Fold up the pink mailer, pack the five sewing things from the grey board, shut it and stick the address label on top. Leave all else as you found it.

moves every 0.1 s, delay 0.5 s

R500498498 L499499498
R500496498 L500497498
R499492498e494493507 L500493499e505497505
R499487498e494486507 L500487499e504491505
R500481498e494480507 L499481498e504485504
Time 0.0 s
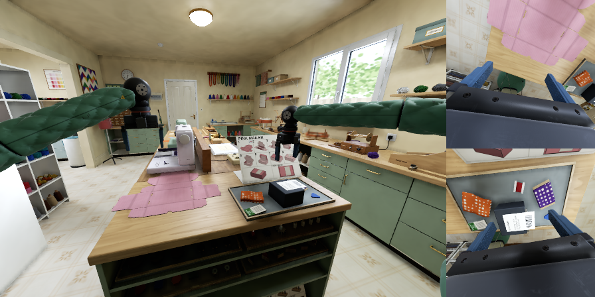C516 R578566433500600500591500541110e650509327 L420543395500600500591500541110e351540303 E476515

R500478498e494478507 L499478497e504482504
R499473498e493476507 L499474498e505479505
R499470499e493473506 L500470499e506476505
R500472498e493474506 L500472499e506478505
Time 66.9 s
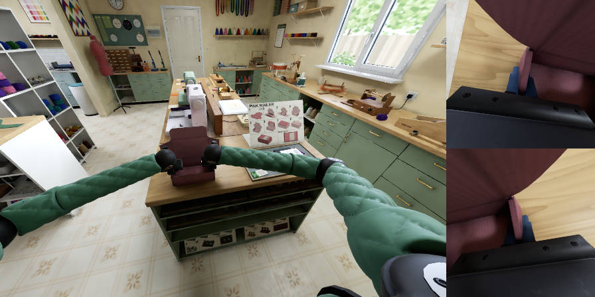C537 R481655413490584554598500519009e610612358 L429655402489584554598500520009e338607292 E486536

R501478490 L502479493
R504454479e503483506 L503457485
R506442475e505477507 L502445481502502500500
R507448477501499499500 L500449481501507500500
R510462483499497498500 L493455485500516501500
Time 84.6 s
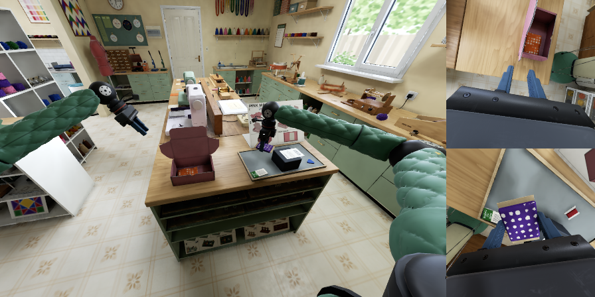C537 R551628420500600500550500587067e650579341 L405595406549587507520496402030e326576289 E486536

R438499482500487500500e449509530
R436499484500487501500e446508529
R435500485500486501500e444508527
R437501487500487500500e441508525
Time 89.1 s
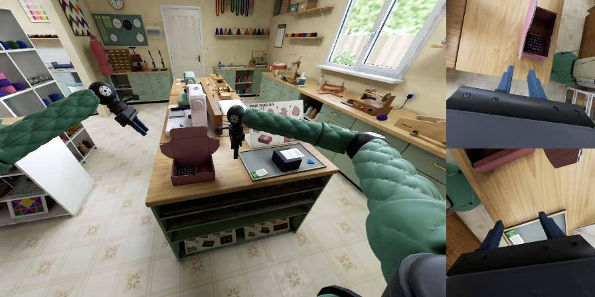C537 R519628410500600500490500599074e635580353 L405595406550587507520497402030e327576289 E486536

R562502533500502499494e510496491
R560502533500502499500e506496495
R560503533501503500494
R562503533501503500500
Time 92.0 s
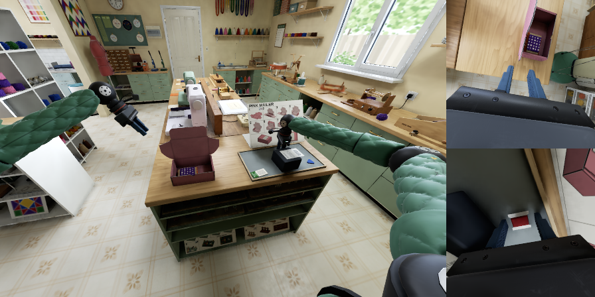C537 R592656448500600500500500600056e653583337 L405595406549587507520497402030e326576289 E486536

R499444498e498485505
R498452496e496487507
R494464496e494492508
R489478494
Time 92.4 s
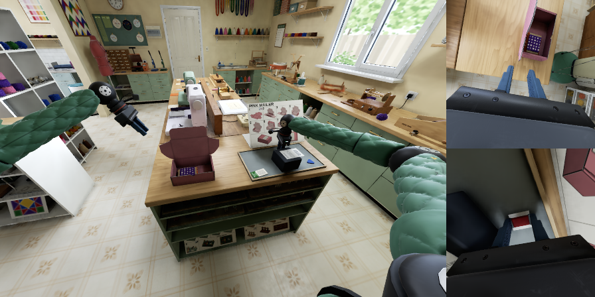C537 R592655448500600500500500600039e653583337 L405595406549587507520496402030e326576289 E486536

R479487489
R473491485
R480494488
hold
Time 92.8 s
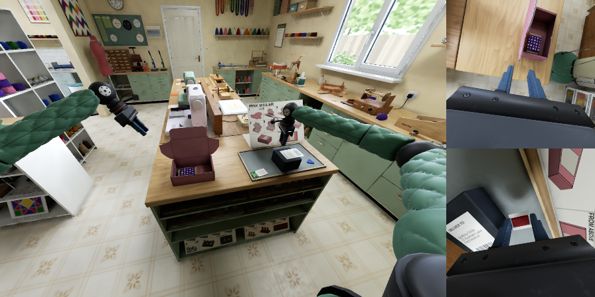C537 R591636447500600500500500600039e655577336 L405595406549587507520497402030e326576289 E486536

hold
hold
R475498487501499500500
R451497474501497500500e487503513
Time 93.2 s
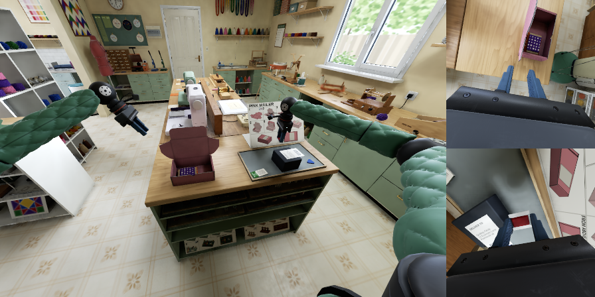C537 R584630443500600500500500600039e654575337 L405595406549587507520496402030e326576289 E486536

R441496468500496499500
R441495468499497500500
R442497468499497500500
R442497468500497500500
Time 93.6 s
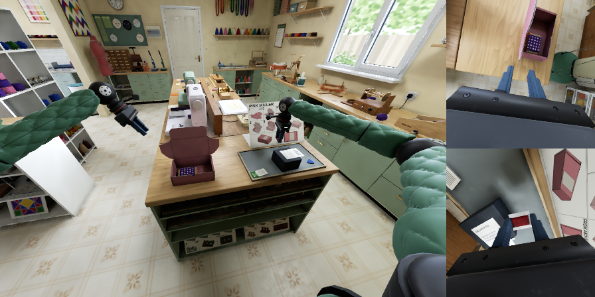C537 R581629442500600500500500600039e654576337 L405595406549587507520497402030e326576289 E486536

R442496468500497500500e474507522
R441496468500496501500e470507524
R441496468500496501500e469507524
R441498469499497500500
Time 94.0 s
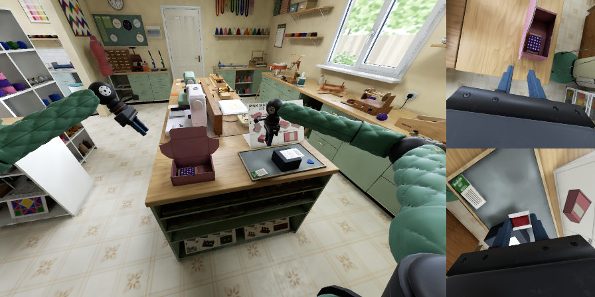C537 R560628431501600500496500600039e650577341 L405595406550587507520497402030e326576289 E486536

R440498472499497500500
R439498475500497500500
R439499479500497501500
R437501482500496501500e446509528
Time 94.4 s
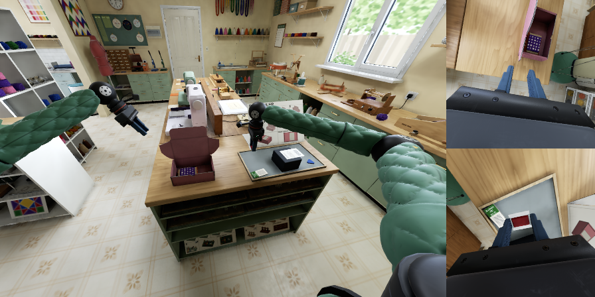C537 R533628416500600501490499600039e639580350 L405595406549587507520496402030e327576289 E486536

R438503486500497500500e445507526
R439504487500497500500e442509524
R447508490e449511518
R458513494501498501500
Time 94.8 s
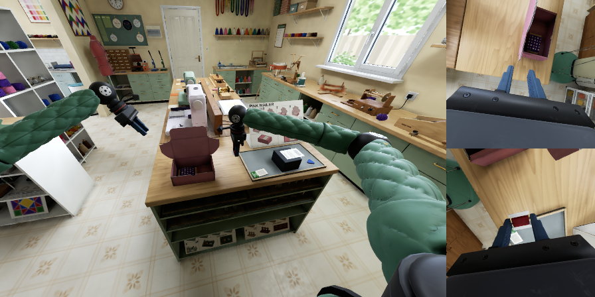C537 R511627406501600500487500599039e628582358 L405595406549587507520496402030e327576289 E486536

R472521498
R484531500
R493545501
R498553500
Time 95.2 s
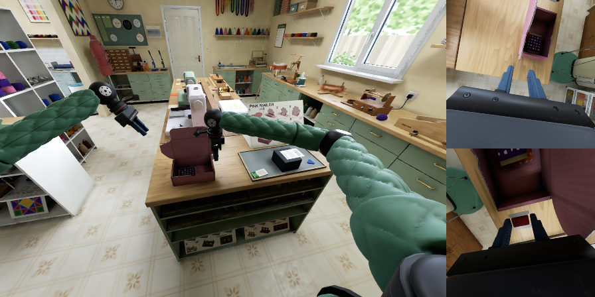C537 R482630399501600499481501598039e602586370 L405595405550587507520496402030e327576289 E486536

R501543499500500500500e494520496
R501526499
R500509500
R501502499
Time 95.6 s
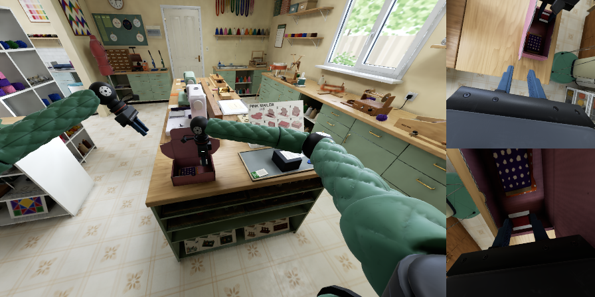C537 R471641399500600500480500598039e594594371 L406595405550587507520497402030e327576289 E486536

hold
hold
R501499499500500500515
R501499499500500500507
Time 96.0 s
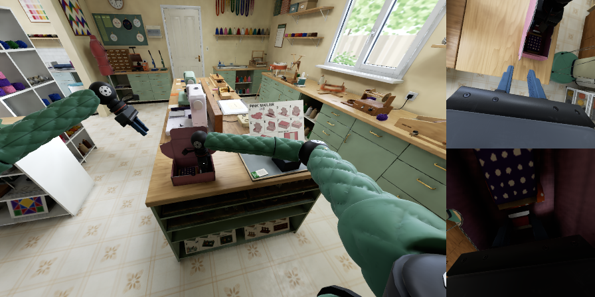C537 R470657399500600500480500598039e593599369 L405595405550587507520496402030e327576289 E486536

hold
hold
R502495499
R502473498
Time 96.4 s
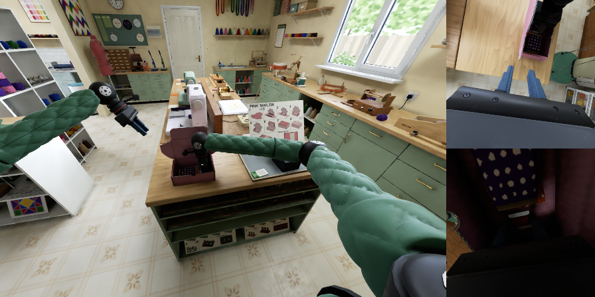C537 R470657399500600500480500598047e593599369 L405595405550587507520497402030e327576289 E486536

R501449498
R502441498
R504449497e499479506
R508464499e501484504
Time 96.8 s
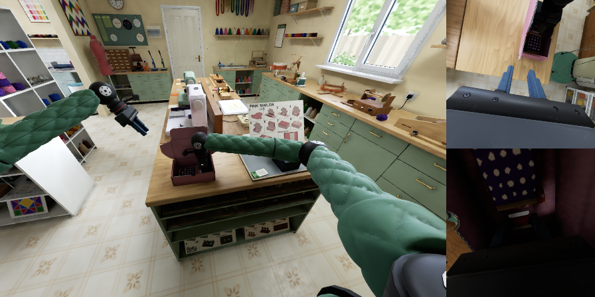C537 R470657399500600500480500598046e593599369 L406595405550587507520497402030e327576289 E486536

R513477501500499500500
R524487503500498500500
R535491505500497500500
R549493506500496500500
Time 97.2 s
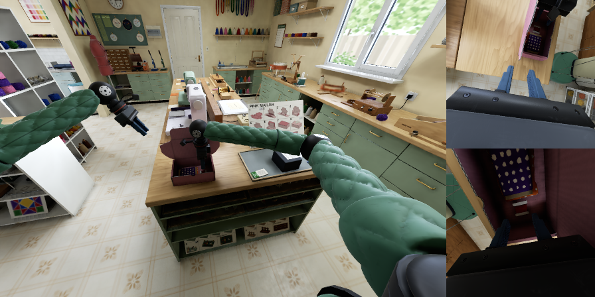C537 R471638398500600500480500598046e594592371 L406595405550587507520497402030e327576289 E486536

R560494508500496500500
R565496508500496500500e549493478
R564498505500495500500e547492476
R564500502500495500500e547494473
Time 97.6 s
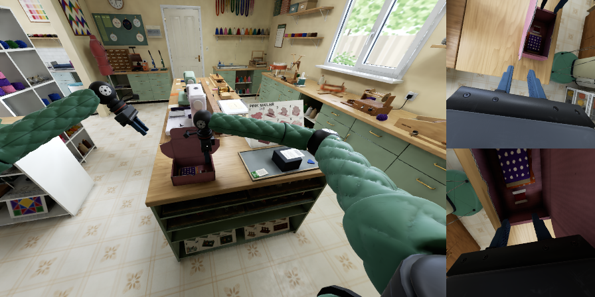C537 R480629400500600500477500597046e603586370 L406595405550587507520496402030e328576289 E486536

R563503498499495500487e545495471
R563505493499495500500
R563507489500495500460
R562509487500495499467
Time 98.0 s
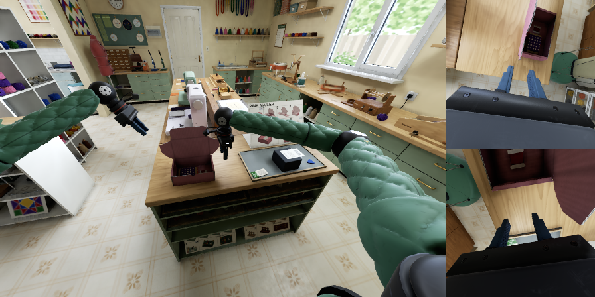C537 R502628403500600501472499596046e619584363 L405595405550587507520497402030e327576289 E486536

R558508487500496499500
R537505491
R513500496500499500500
hold
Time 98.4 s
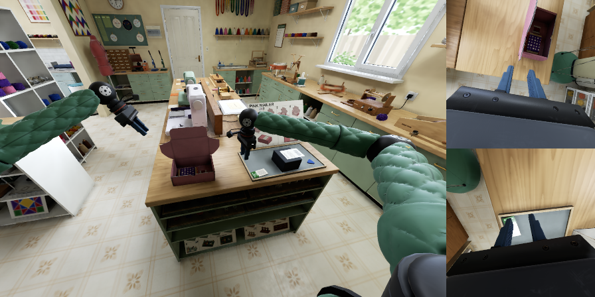C537 R529630402499600500465500594023e641580349 L405595406550587507520497402030e327576289 E486536

hold
hold
hold
hold
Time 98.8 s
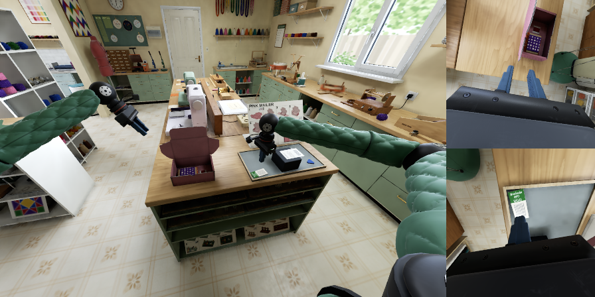C537 R548633398500600500460500592000e657578334 L405595406549587507520497402030e326576290 E486536

R500498498
hold
hold
R502507492490500496500
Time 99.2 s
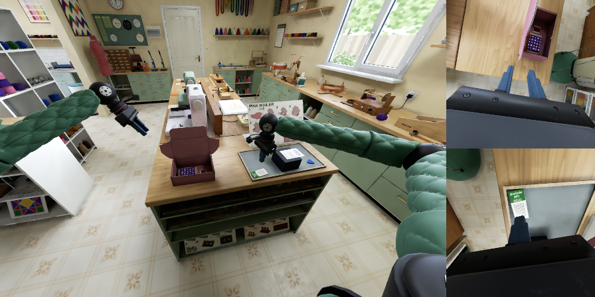C537 R548633398500600500460500592000e658578333 L405595406549587507520496402030e327576289 E486536

R504516485480501491500
R504522482475501489500e474512525
R504524482475501489500
R504530486480500492500
R503535489486500494500
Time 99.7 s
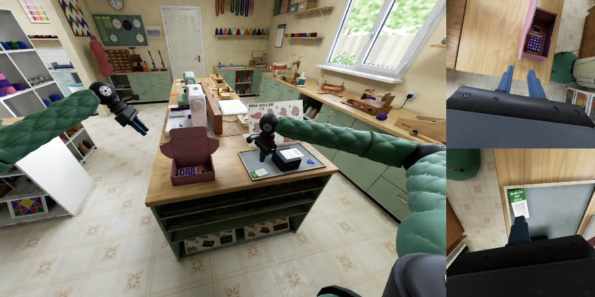C537 R548633398500600500460500592000e657578334 L405595406549587507520497402030e327576289 E486536

R502527493
R500514498498500499500
R499505503
R498502506
